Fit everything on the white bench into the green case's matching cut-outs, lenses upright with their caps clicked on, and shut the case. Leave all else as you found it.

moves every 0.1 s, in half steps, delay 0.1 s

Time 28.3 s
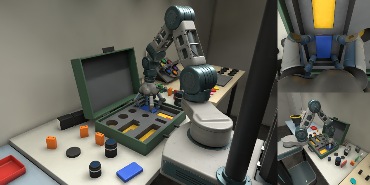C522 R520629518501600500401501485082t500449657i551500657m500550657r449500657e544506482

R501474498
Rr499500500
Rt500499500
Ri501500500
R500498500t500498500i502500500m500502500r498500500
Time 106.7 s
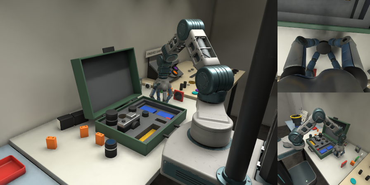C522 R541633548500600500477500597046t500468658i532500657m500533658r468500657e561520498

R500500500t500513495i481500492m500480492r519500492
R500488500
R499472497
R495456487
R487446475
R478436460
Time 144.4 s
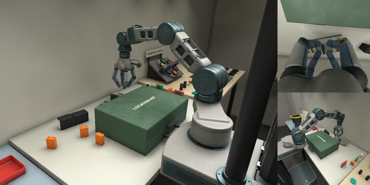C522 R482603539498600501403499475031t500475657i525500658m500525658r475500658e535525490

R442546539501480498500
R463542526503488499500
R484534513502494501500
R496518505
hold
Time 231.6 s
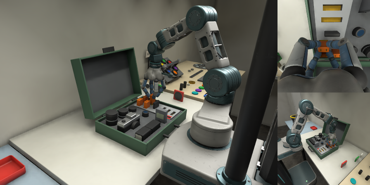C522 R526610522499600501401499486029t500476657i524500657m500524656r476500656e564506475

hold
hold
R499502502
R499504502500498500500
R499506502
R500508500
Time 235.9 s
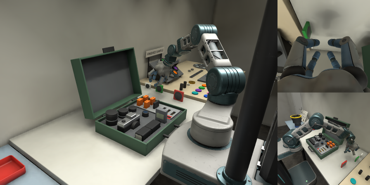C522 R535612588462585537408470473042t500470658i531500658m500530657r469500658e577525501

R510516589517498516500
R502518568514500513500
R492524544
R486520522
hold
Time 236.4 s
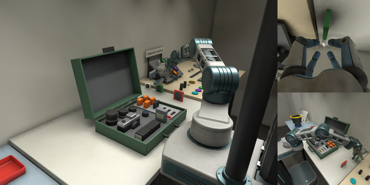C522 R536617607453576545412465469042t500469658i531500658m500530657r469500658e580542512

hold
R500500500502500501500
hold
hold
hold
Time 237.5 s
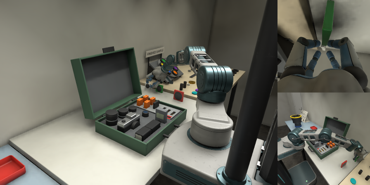C522 R529626612452575545412464469034t500473657i526500657m500526657r474500657e574555517

R494512508r498500501
R497504503
hold
R500500500
Rt500505500i495500500m500496500r505500500
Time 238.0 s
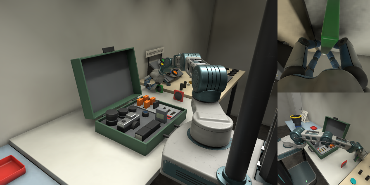C522 R527630614452575546412464469032t500474657i526500658m500526657r475500657e571562518

hold
Rt500505500i495500500m500495500
Rt500505500i494500500m500495500r505500500
Rt500501500i499500500m500495500r505500500
Rt500501499i498500498m500499499r501500499
Rt500504498i492500496m500493497r506500497
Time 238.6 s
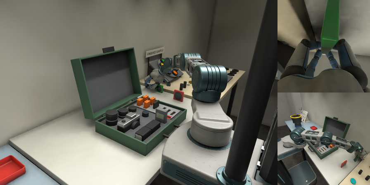C522 R527630614452575546412464469022t500480658i521500658m500521658r480500658e571561518

Rt500509496i486500493m500488494r512500494
R500498500t500510495i484500492m500485492r515500492
R500488500i485500493r514500493
R499474497t500508496
R501460492m500488494r512500494
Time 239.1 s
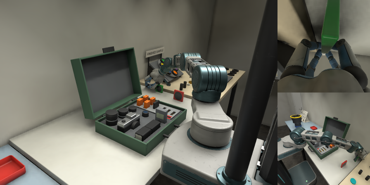C522 R527629614452575546412464469017t500482656i519500657m500518656r483500656e571561518

R501450483498500499500
R501450461496500500500e519428475
R500456437494500504500
R505478417493500506500
R504502408491500505500
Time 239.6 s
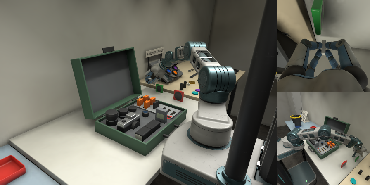C522 R527617606452576544413462470017t500482656i518500657m500518656r483500656e575544513

R500518407490498504500
R501520409490498502500
R504516415492500503500
R501514425492500503500
R502524449
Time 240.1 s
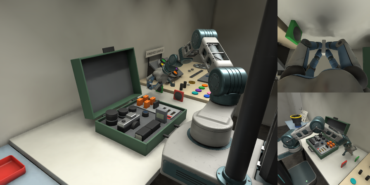C522 R528620582449577539414457473016t500482656i518500657m500517656r484500656e580529502

R501534472497498503500i486499493m501490495r509499495
R500534489497498501500
R500526496
R498514499
Ri486499492m501490495r508499496
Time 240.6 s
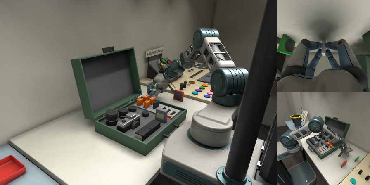C522 R528627574448577537415455473016t500482656i518500657m500517656r485500655e581530501

Ri486499493m501491496r508499497
Ri486499493m501491496r508499497
Ri486499493m502491496r508499496
R499504502502498496500i486498493m502491496r508498496
R497508503501496492500i486498493m502492496r508498496
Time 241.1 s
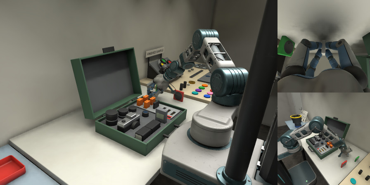C522 R528628574448577537415455473015t500482656i518500657m500516655r485500656e581530502

R497508503500496494500i486498493m502492496r507498496
R499508502i486498493m502492496r507498496
R500508500i486498492m502492496r507498496
R498508499i485498492m502492496r506498496
Ri485498492m502493496r506498497
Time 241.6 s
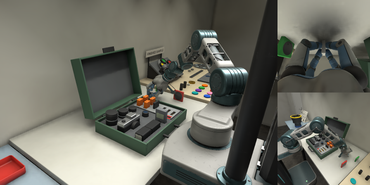C522 R528630575450579536414458471015t500482656i518500657m500516655r486500655e579531502

R500500500i486498493m502492496r507498497
Ri485498493m502492496r507498497
Ri485498492m502491496r507498496
Ri485498492m502491496r508498496
Ri485498492m502491495r508498496
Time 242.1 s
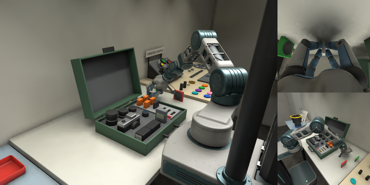C522 R528630575450579536414458471016t500482656i518500657m500517656r484500656e579531502

Ri485498492m502490495r509498496
Ri486498493m502491496r509498496
Rt500504498i493499497m501495498r504499498
R501500498t500499500i501500500m500500501r500500499
Rt500497500i502500500m500502500r498500500
R500498500t500496500i504500500m500504500r497500500
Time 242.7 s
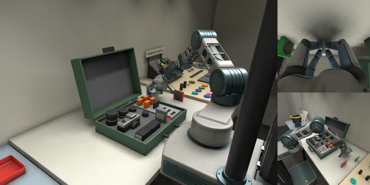C522 R528630575450579536414458471017t500482656i519500657m500519656r482500656e579531502

R503490499m500502499
R509480493
R520466484
R528456479
R524454484495498491500
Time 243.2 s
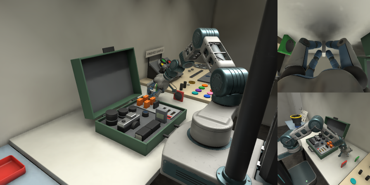C522 R531625573450579536414458471025t500478656i522500657m500522656r479500656e582526498

R510460491488496482500
R495470502483496473500
R485484511481496468500
R479490515479496467500
R476494516477496466500t500499500i501500500m500501500r498500500
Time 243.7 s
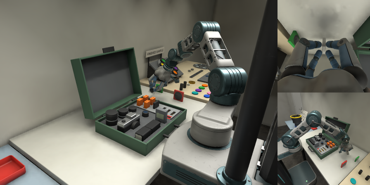C522 R533617572464589526408471472025t500478656i522500657m500522656r479500656e577522497

R476494516477498466500t500498501i502500500m500502501r497500501
R476494516479496467500
R477496514480496470500t500498501m500502501r498500501
R479502513481498473500r498500501
R483514508487498479500
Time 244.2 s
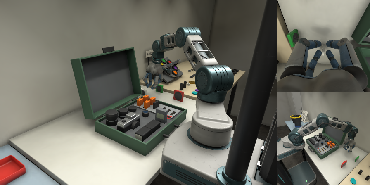C522 R528616575490599507404492472028t500476657i524500657m500524657r477500657e559530506

R490528504492498488500
R497526501
R500514500
hold
hold
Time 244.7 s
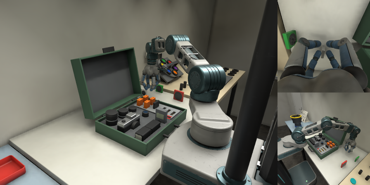C522 R526620576500600499404500472030t500475657i524500657m500524657r475500657e550538510

R500498500
R500484500
R495472502500502500500
R479474515500510500500
R460488527501516498500
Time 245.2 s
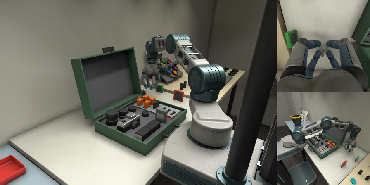C522 R525617576500600500404500472030t500475657i524500657m500524657r475500657e550537510

R455504529501518498500
R462514523500516500500
R481522514500510500500
R493526506
R499516502
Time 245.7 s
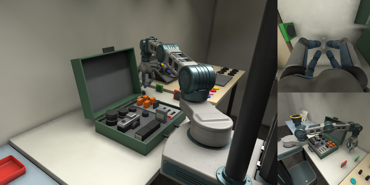C522 R517618582500600499401500485030t500475657i524500657m500524657r475500657e540551514

hold
hold
R500516500
R500534500500498500500
R500538500
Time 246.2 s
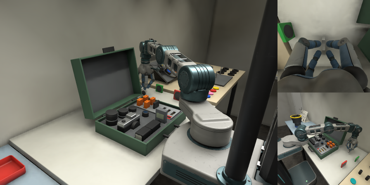C522 R516621582500600500401500486030t500475657i524500657m500524657r475500657e539553514

R500530500
R500516500502500501500
hold
hold
hold
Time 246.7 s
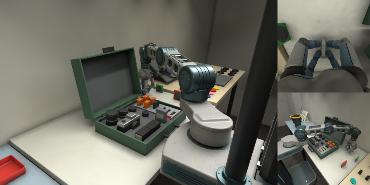C522 R517628582500600500401500485030t500475657i524500657m500524657r475500657e540554514

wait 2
Rt500505500i496500500m500496500r505500500
hold
Rt500505500i496500500m500496500r505500500
Rt500505500i496500500m500496500r505500500
Rt500500499i501500500m500498500r503500500
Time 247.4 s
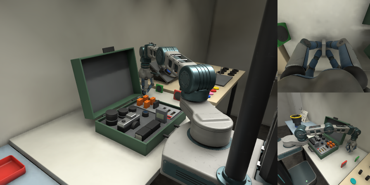C522 R516628582500600500401500485021t500480658i521500657m500521658r480500658e540554514

Rt500503498i495500497m500495497r506500497
Rt500507496i489500494m500489494r511500494
Rt500510495i484500492m500485492r515500491
R500494500t500509496i486500494r514500493
R500480500
R503466493500504500500t500507497i489500495m500487494e512474497
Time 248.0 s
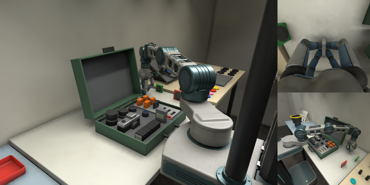C522 R516628582500600500401500485017t500483656i518500656m500519656r482500657e540554514

R509456480500510500500
R517452464500518500500r513500493
R522454448499526502500
R525460437499532502500
R529466432497536501500
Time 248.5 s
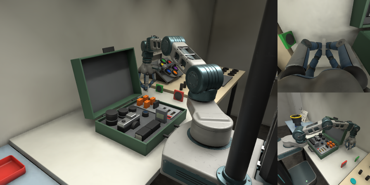C522 R519617575500600501400500497016t500484656i517500656m500519656r482500657e547537509

R528470429498536499500
R528476429498536499500
R529480427497538501500
R529482427497538501500
R528484429498536499500
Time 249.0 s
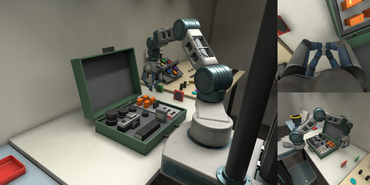C522 R528609554500600501406499534015t500485655i516500655m500519656r482500656e559515492

R527484431498536499500t500504498i492501496r513501493
R527486431497536501500
R528488429497536501500i493501496m499487493r513501493
R530490430498536499500i493501496m499487493r513501493
R527490431498536499500i492501496m499487493r513501493
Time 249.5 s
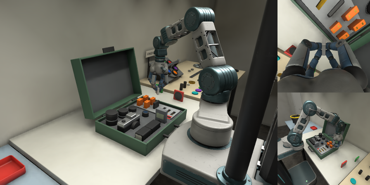C522 R534606537499600501421499561015t500485655i516500655m500518656r482500656e565506481

R527490431499536502500i492501496m499487493r513501493
R528492429497536501500i491502496m499487494r513502493
R528494429498536499500i491502496m499487494r513502493e539484449
R527496431498536499500i491502496m499487494r513502493e539486449
R530500430497536501500i490502495m499487493r513502493
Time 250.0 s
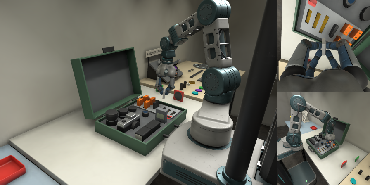C522 R542604518499600501446499584016t500483656i518500656m500518656r483500656e575499466

R526506428497536501500i490502495m499487493r513502493
R526512433498534499500i489502495m499487493r513502493
R526516439498532499500i489502495m499487493r513502493
R520524452499526502500i489502495m499487493r513502493
R513532464499518502500i489502495m499487493r513501493e513502495
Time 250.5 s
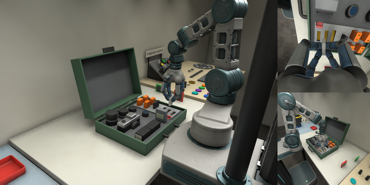C522 R549606500499600501476499597016t500483656i518500656m500518656r483500656e583496454

R507534479498512499500i489501495m499487493r513501493e504506510
R504530491i489501495m499487494r513501493
R501522498i489501494m499487493r513501493
Ri489501494m499487493r513501493
Ri489501495m499487493r513501493
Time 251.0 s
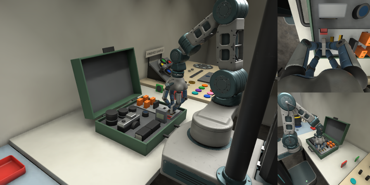C522 R551614495499600501485499599016t500483656i518500656m500518656r483500656e584497455

Ri489501495m499487493r513501493
R500500500i489501495m499487493r513501493
R501502503503500499500i489501495m499487493r513501493
R503504503506498496500i489501495m499487493r513501493
R503506503507498494500i489501495m499487493r513501493
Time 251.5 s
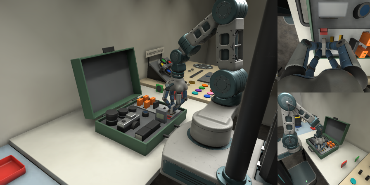C522 R552614496500600503485497599016t500483656i518500656m500518656r483500656e583497455

R501508503i489501495m499487493r513501493
R499510502i489501495m499487493r513501493
R500512500i489501495m499487493r513501493e500508506
R500500500i489501495m499487494r513501494e500500500
Ri489501495m499488494r513501494
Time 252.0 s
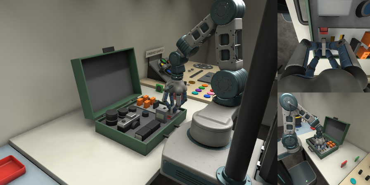C522 R552616496502600505484496599016t500483656i518500656m500518656r483500656e582498456

Ri489501495m499487494r513501494
Ri489501495m499487494r513501494
Ri489501495m499487494r513501494
Ri489501495m499487494r513501494
Ri489501494m499487493r513501493
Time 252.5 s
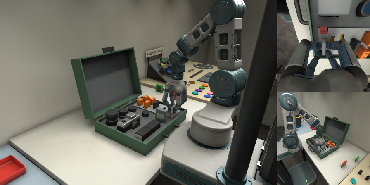C522 R552616496502600504484496599016t500483656i518500656m500518656r483500656e582497456

R500498500i489501494m499487493r513501493
R500496500i489501495m499487493r513501493
R498496499499502502500
R499496497
R499500497497500501500
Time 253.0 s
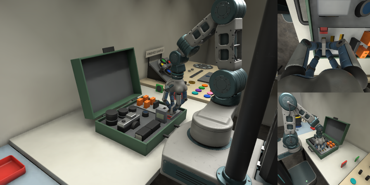C522 R552615496501600504485496599016t500483656i518500656m500518656r483500656e582497456

R498506499e502506505
R500510500e502508505
R503512499e498504506
R500512500e495504507
R497510501e498504504
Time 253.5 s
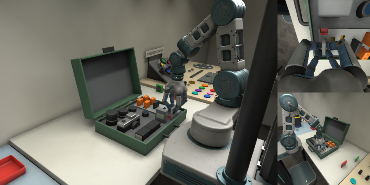C522 R552617496501600503485497599016t500483656i518500656m500518656r483500656e583498457

R500508500e496504505
R501510498
R500512500
R500510500
R500498500
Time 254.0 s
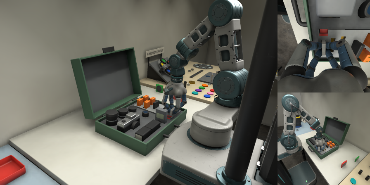C522 R551619496501600503485497599016t500483656i518500656m500518656r483500656e581499458

hold
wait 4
Rt500504498i492501496m499491495r509501495
Rt500501500i498500499m500497499r503500499
R500498500t500499500i501500500m500501500r499500500
R500494500t500497500i504500500m500503500r497500500
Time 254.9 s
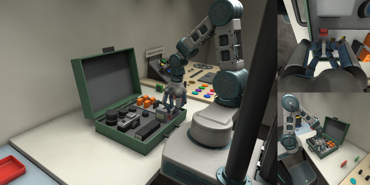C522 R551619496501600503485497599018t500482656i519500656m500519656r482500657e581499458

R500484500t500496500m500503500r497500500
R501474503
R501468518502492501500i501500500m500502500r498500500
R500470535502484501500
R498480556503476503500r498500500
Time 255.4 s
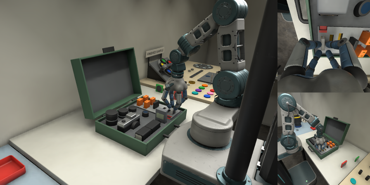C522 R551613498501600504481496598026t500478657i522500656m500522656r478500657e584498455

R499492569505470504500t500499500i502500500m500501500r498500500
R500498578505466504500t500498501i502500501m500502501r498500501
R501500581505464504500i502500501
R500500582507464505500t500498501i502500501
R501500581509464504500r499500500
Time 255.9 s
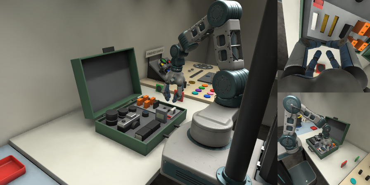C522 R551611518495600506453492588029t500476657i524500657m500524657r476500658e582501464

R499500580509464504500
R500500582509464504500e501526544
R500500582509464504500e503530545
R501500581509466504500
R498500582510466502500
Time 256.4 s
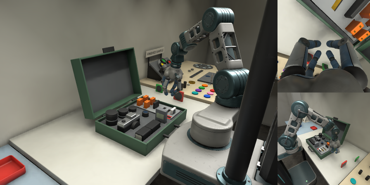C522 R551611542488599511425484564031t500475658i525500657m500525657r475500658e582508478

R500500582512464503500
R501500581512464503500
R501500581512464503500
R498500582513466501500
R500500582513466501500
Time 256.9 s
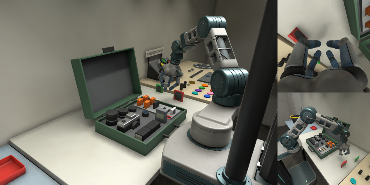C522 R551611562482597515410478537031t500475658i525500657m500525657r475500658e581515489

R500500582513466501500
R500502582513466501500
R500502582514466502500
R500502582514466502500
R499504575513470501500
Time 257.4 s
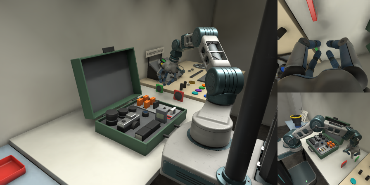C522 R551611584476595519403475504031t500475658i525500657m500525657r475500658e580528504

R496510566513474501500
R494520545509484499500
R494526524504494500500
R493518510
R498504504502500501500
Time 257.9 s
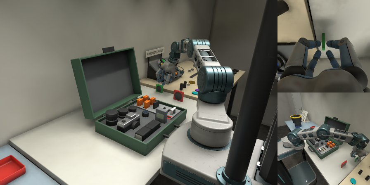C522 R549616597473594520404476486031t500475658i525500657m500525657r475500658e578543514

hold
hold
R491520505
R487538510
R485544511
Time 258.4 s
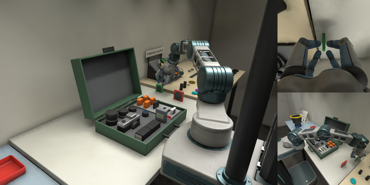C522 R548620598473594521404475486031t500475658i525500657m500525657r475500658e576547516

R492534509503500499500
R496518505
hold
hold
hold
Rt500505500i496500500m500495500r505500500
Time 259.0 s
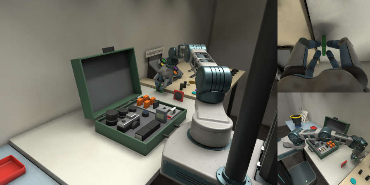C522 R546625599473594522404476485031t500475658i525500657m500525657r475500658e575550516

hold
Rt500506500i496500500r505500500
Rt500506500i496500500m500495500r505500500
Rt500503500i495500500m500499500r505500500
Rt500502498i497500498m500496498r504500498
Rt500506496i491500495m500490495r509500495
